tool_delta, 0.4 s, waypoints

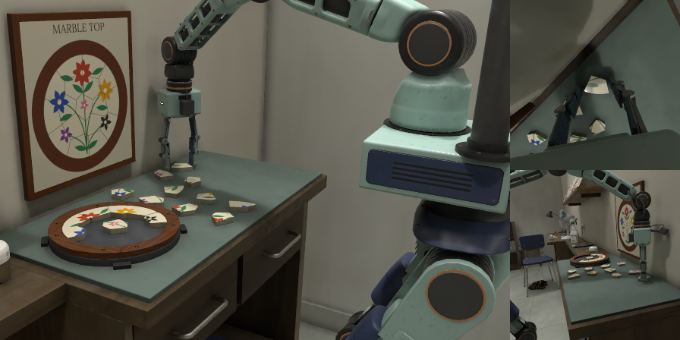R -180 429 1395, 0 100 1, 82 0 57, 64. Base. Camera 468, 1 31 95, 100 -4 0

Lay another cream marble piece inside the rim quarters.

R500500500500500500483
